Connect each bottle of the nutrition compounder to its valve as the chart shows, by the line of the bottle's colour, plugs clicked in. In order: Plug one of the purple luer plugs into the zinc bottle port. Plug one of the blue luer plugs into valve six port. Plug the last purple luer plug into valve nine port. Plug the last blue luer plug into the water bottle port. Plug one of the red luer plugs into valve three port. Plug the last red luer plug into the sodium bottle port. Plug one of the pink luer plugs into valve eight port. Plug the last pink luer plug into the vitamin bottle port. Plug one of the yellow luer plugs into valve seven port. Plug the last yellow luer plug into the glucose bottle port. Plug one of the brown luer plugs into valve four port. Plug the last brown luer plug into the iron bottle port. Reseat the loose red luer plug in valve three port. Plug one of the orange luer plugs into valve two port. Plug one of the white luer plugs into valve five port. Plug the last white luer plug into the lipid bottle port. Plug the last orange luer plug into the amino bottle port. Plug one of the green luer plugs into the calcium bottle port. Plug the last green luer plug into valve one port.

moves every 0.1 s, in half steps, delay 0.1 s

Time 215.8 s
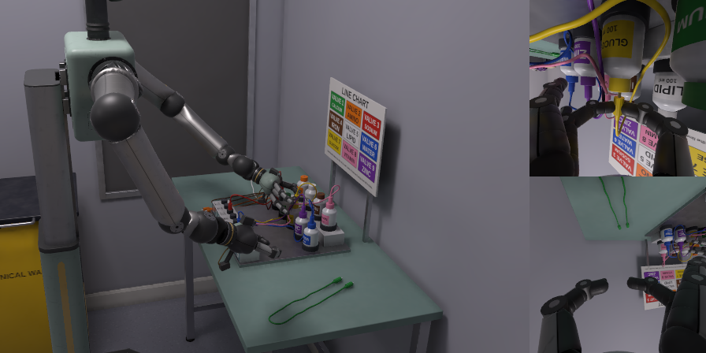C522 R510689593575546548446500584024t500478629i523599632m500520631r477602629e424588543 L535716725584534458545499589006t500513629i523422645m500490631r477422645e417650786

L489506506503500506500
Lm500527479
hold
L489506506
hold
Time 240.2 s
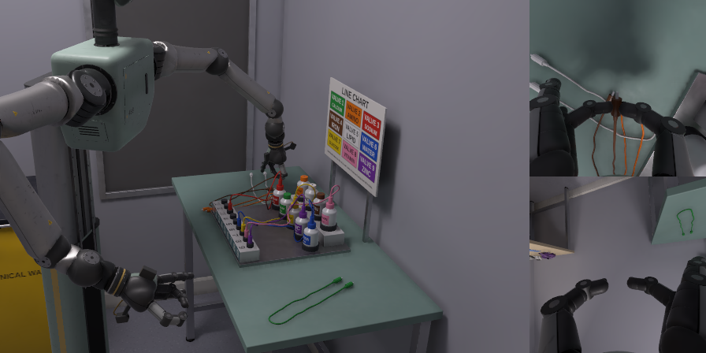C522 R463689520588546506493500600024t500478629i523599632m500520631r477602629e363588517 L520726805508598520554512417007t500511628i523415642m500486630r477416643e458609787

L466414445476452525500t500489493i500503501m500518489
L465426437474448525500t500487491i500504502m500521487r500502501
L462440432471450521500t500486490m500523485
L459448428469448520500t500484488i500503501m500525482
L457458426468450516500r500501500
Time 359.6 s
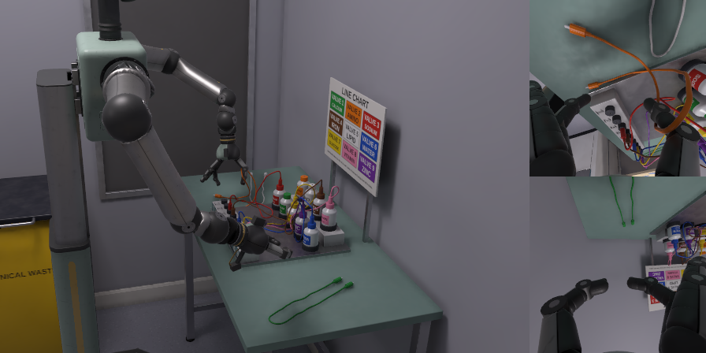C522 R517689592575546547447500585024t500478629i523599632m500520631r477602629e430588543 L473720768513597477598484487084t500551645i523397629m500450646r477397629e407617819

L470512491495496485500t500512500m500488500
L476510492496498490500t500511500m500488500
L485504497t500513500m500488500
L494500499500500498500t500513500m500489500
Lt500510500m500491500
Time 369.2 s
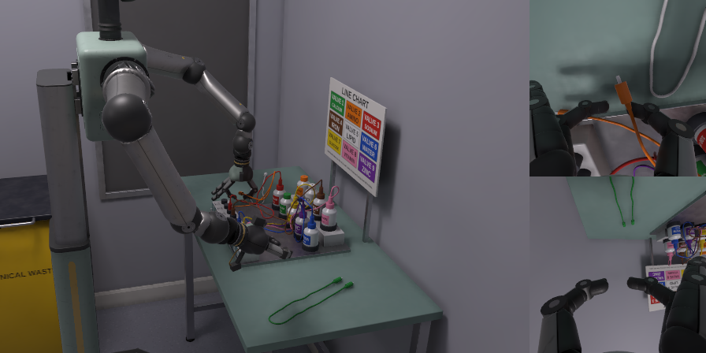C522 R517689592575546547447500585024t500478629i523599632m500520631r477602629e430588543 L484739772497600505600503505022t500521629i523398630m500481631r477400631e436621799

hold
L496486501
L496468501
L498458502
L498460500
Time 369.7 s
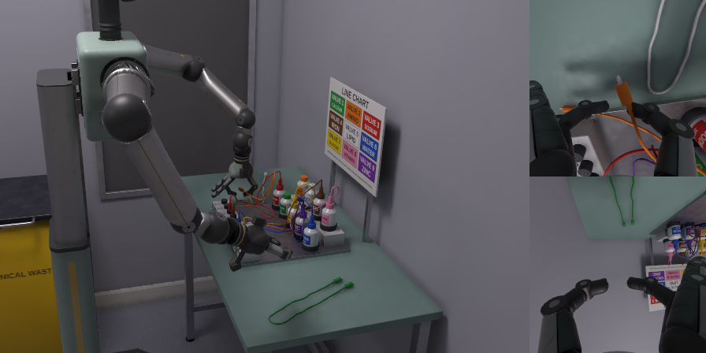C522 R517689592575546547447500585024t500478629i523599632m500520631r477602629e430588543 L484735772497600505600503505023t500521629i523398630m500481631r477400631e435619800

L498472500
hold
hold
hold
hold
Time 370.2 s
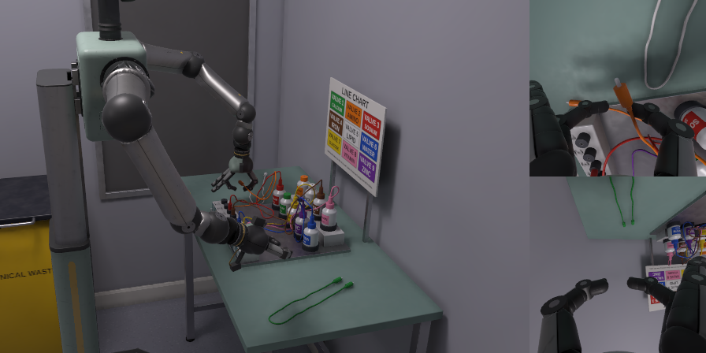C522 R517689592575546547447500585024t500478629i523599632m500520631r477602629e430589543 L484730772497600505600503505023t500521629i523398630m500481631r477400631e435616802

hold
L488504522502494502500
L477510543505484503500
L472516550505472507500
L472524550508462509500
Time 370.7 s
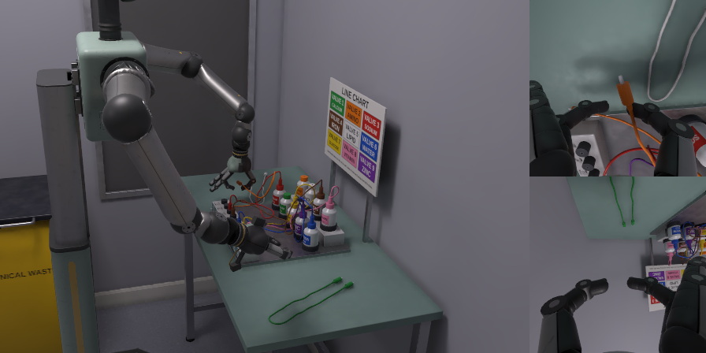C522 R517689592575546547447500585024t500478629i523599632m500520631r477602629e430588543 L480732779493600507598506517023t500521629i523398630m500481631r477400631e432617803

L477536543508456513500
L483544531508458513500
L489542516506474509500
L495532507
L496516503502498500500
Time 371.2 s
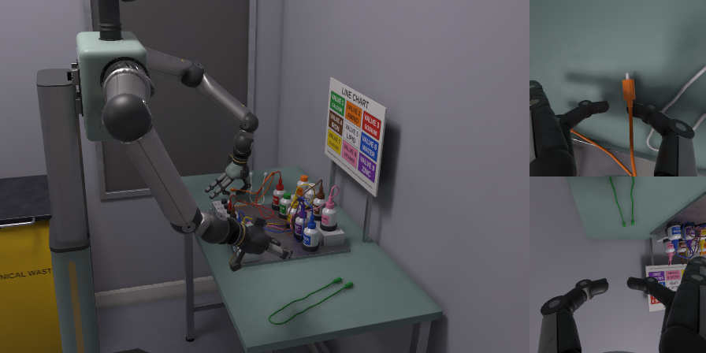C522 R517689592575547547447500585024t500478629i523599632m500520631r477602629e430589543 L476742786482598508589512544023t500521629i523398630m500481631r477400631e434624799

hold
hold
hold
hold
hold
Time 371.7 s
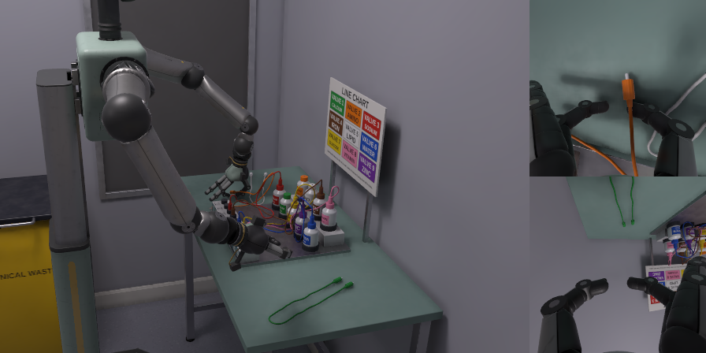C522 R517689592575546547447500585024t500478629i523599632m500520631r477602629e430588543 L476743786482598509589512545023t500521629i523398630m500481631r477400631e435625798

hold
L500498500
hold
hold
hold
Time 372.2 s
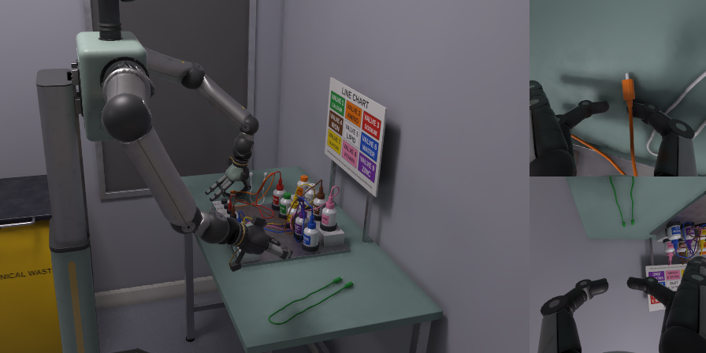C522 R517689592575546547447500585024t500478629i523599632m500520631r477602629e430588543 L476743786482598509589512544023t500521629i523398630m500481631r477400631e435625797

L496500503498500498500t500503500m500497500
L494500503t500506500m500493500
Lt500510501m500490500
Lt500512501m500489501
Lt500512505m500489505
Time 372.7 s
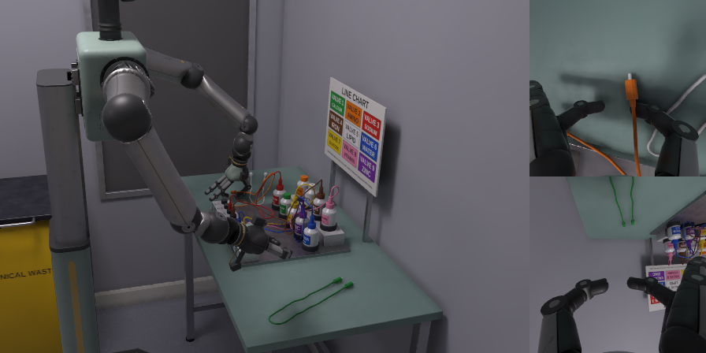C522 R517689592575546547447500585024t500478629i523599632m500520631r477602629e430588543 L476743787483598508589512544036t500527629i523398630m500474631r477400631e434625798

hold
hold
hold
hold
hold
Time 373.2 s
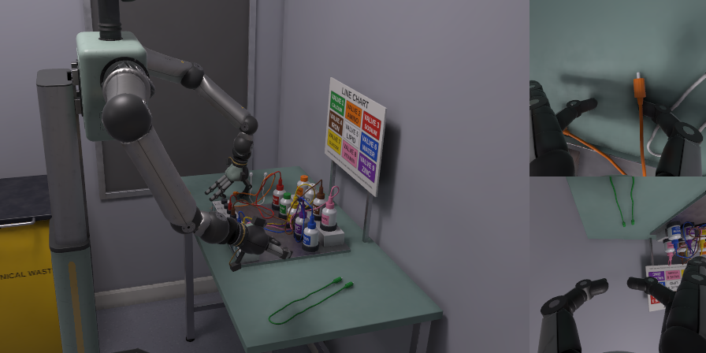C522 R517689592575546547447500585024t500478629i523599632m500520631r477602629e430588543 L476743786483598508589512544055t500537634i523398630m500464636r477400631e434625798

hold
L498502500t500502501m500499501
L496504499t500506505m500495506
L494506499t500509509m500493510
L494508499t500513510m500490509
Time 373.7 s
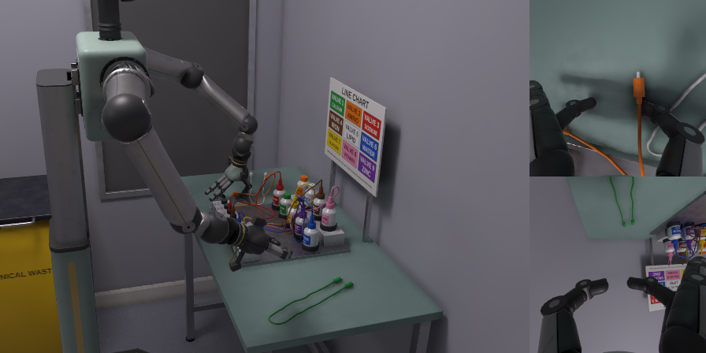C522 R517689592575546547447500585024t500478629i523599632m500520631r477602629e430588543 L476743786484598509589511545060t500537636i523398630m500459641r477400631e434625799

Lt500517509m500490505
Lt500519507m500492502
L494518501t500520506
L494522501t500522504
L494524503t500524502
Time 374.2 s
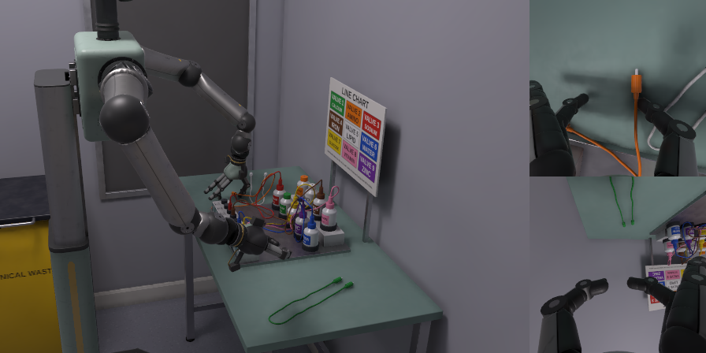C522 R517689592575546547447500585024t500478629i523599632m500520631r477602629e430589543 L475741786486598509589509545070t500536643i523398630m500449647r477400631e433624800

Lt500527501
L497526505t500529500
Lt500531499
Lt500533498
Lt500534497
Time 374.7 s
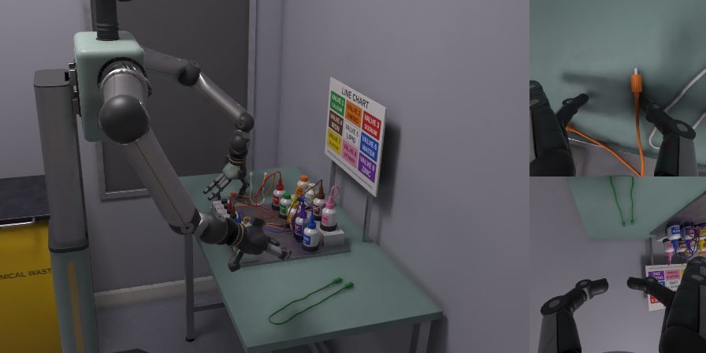C522 R516689592575546547447500585024t500478629i523599632m500520631r477602629e430589543 L475741785487599510589508545077t500543644i523398630m500449647r477400631e432624801

Lt500533496
Lt500529496
Lt500521496
Lt500511498
Lt500500501
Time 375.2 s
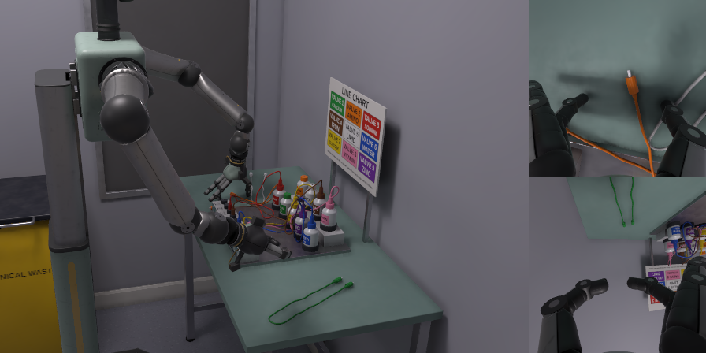C522 R517689592575546547447500585024t500478629i523599632m500520631r477602629e430589543 L475742786488599510589506545110t500576640i523398630m500449647r477400631e432625801

Lt500492503
Lt500487504
Lt500484505
Lt500480505
Lt500476505
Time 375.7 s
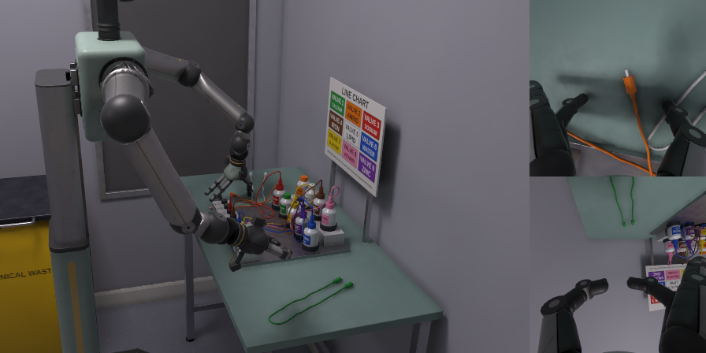C522 R517689592575546547447500585024t500478629i523599632m500520631r477602629e430589543 L476742786489599510589506545108t500574641i523398630m500449647r477399631e432624801

Lt500472504
L484518499t500468504
Lt500465503
Lt500465502
Lt500468501
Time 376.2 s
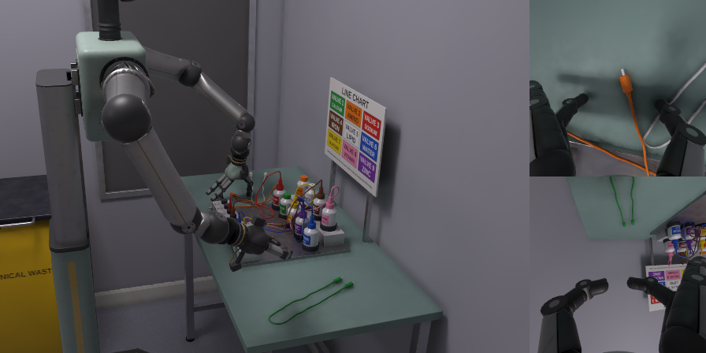C522 R517689592575546547447500585024t500478629i523599632m500520631r477602629e430589543 L477742786489599511589505545095t500562643i523398630m500449647r477399631e432624801

Lt500472501
L479520498t500494502m500503500r500498498
L478516500t500500501m500506500
L478510502t500499501m500509497
L481506507497498515500t500494500m500511492
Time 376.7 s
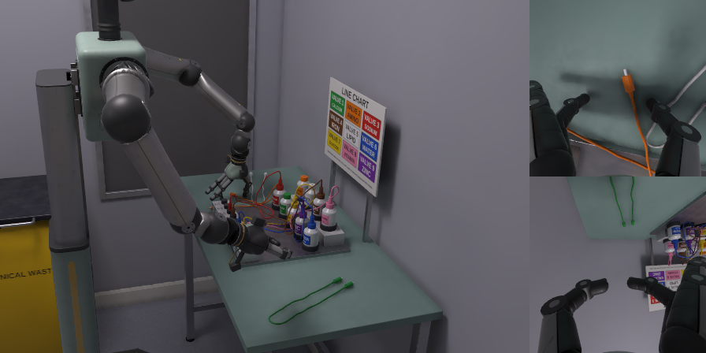C522 R517689592575546547447500585024t500478629i523599632m500520631r477602629e430589543 L476741786488599510589507545083t500553645i523398630m500452647r477400631e432624801

L484504513498492514500t500489496m500511488
L486504515500488512500t500486492m500511487
L486504515500486512500t500488492m500510491
L490504514502488510500t500491490m500510495
L492502514501490508500t500492490m500510498
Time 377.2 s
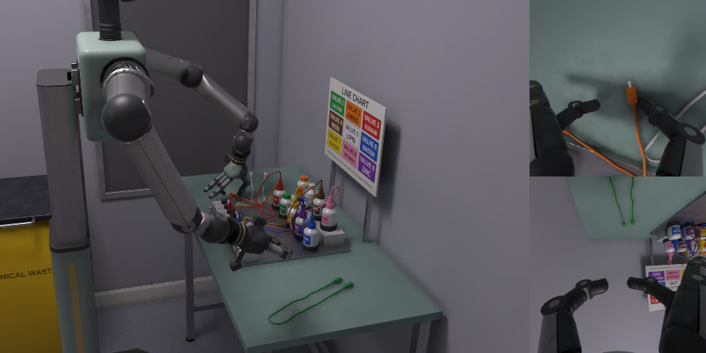C522 R517689592575546547447500585024t500478629i523599632m500520631r477602629e430588543 L473742790478597509584514553050t500538637i523398630m500471631r477400632e434625798

L492502514501490506500t500491492m500506499
L492504514501492504500t500493496m500505500
L492504514500494502500t500494499m500504500
L494504511t500495500
Lt500495501
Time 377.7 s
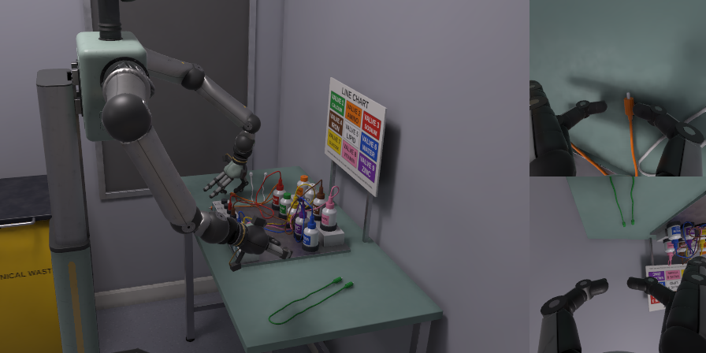C522 R517689592575546547447500585024t500478629i523599632m500520631r477602629e430588543 L472742793474596508580517558032t500528628i523398630m500479631r477400632e435626797

Lt500493501
Lt500497500i500501500m500504499r500498498
Lt500501500i500500499m500501500r500497497
Lt500498500
Lt500498499i500498498m500503499r500498498
